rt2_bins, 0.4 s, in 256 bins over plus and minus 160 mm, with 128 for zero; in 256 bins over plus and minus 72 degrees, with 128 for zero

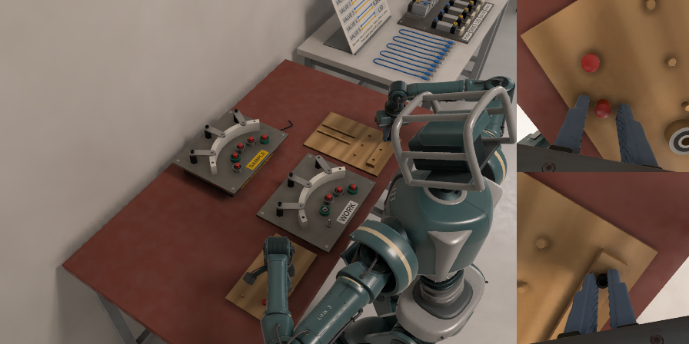R 400 -383 29, 0 0 -100, -58 -82 0, 12. L 256 341 16, 0 1 -100, 88 -48 0, 30. Base. Camera -215 813 1239, 51 -45 -74, -69 -72 -3

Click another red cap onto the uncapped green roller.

0 128 128 128 128 128 128 255 128 128 128 128 128 128 255 128 128 128
